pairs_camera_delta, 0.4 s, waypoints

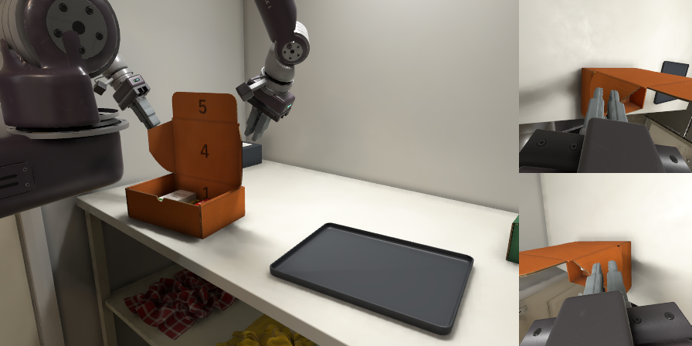R -12 -92 862, -32 68 66, 78 59 -22, 10. L -291 -136 1036, 55 83 11, 65 -35 -67, 10. Base. Camera 362, -1 -96 -27

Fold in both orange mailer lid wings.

R: position x=+8 y=+1 z=+4 rotation rx=+3.8 ry=+3.7 rz=+7.1 grip=-6 | L: position x=-1 y=+0 z=+9 rotation rx=-4.2 ry=-3.9 rz=-7.0 grip=-6 | base forward=+0 left=+0 turn_left=+0.0
